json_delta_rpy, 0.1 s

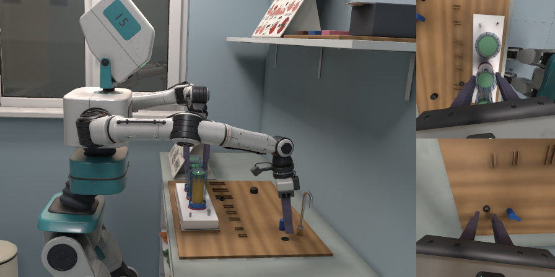R 659 -323 55, 17 -3 -99, 18 98 0, 36. L 382 -68 169, 0 0 -100, -97 -24 0, 57. Base. Camera 252 -1618 619, 11 97 -22, 99 -10 5

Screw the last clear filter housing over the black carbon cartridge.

{"left": {"rotation": {"roll": 0.0, "pitch": 0.0, "yaw": -0.3}, "grip": 0.53}}
